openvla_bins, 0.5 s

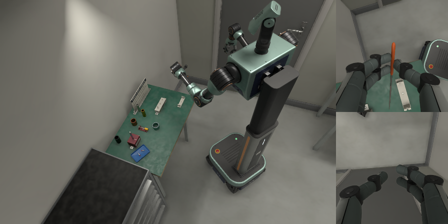R 511 -505 1895, 6 50 86, -92 -31 24, 14, tips 0 -16 146, 12 15 147, -12 15 147. L 141 -268 1860, 35 23 91, 74 53 -41, 0, tips 0 10 145, 12 -8 146, -12 -8 146. Base. Camera 1533, -12 -57 -81

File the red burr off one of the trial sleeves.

128 128 128 128 128 128 28 128 128 128 128 128 128 128 128 128 144 64 107 189 159 145 1 128 128 128 128 128 128 128 128 128 128 128 128
